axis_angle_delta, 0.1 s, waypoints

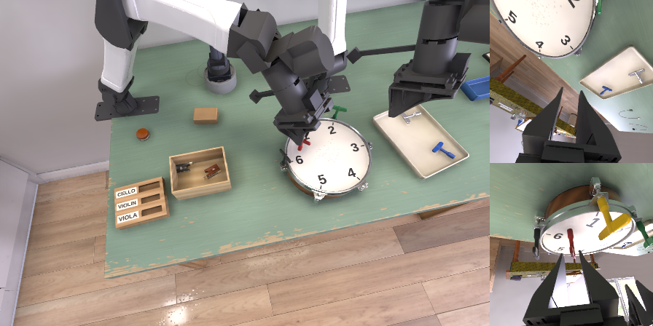R 305 179 115, 43 47 -77, -74 67 -1, 26. L 299 371 178, 43 14 -89, -65 73 -20, 28. Camera 596 39 612, -44 1 -90, 11 99 -4

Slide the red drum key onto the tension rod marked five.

right position: 0.3 -0.6 1.5; rotation: 0.71 -0.35 -0.61 0.8
left position: 0.1 -0.9 -0.3; rotation: -0.18 0.61 0.77 2.7
